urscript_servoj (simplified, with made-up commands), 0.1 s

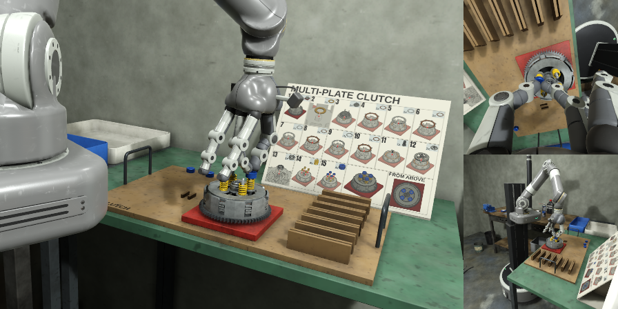R joints -57 36 -66 119 25 62 128, 516 27 134, 0 0 -100, -100 -6 0, 0, tips 0 -13 176, 30 107 171, 0 9 179, -30 98 175. Torso joints 782. Camera -69 -545 360, 66 71 -25, 74 -66 7
servoj([-1.0013, 0.6239, -1.1521, 2.0729, 0.4344, 1.0813, 2.2323])
rq_move(255)
set_thumb([0.000, -0.013, 0.176])
set_index([0.030, 0.107, 0.171])
set_middle([0.000, 0.009, 0.179])
set_ring([-0.030, 0.098, 0.175])
set_torso([0.782])

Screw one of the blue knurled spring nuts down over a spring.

servoj([-1.0268, 0.6619, -1.1984, 2.0741, 0.4807, 1.1114, 2.3748])
set_thumb([0.000, -0.003, 0.172])
set_index([0.030, 0.109, 0.170])
set_middle([0.000, -0.006, 0.171])
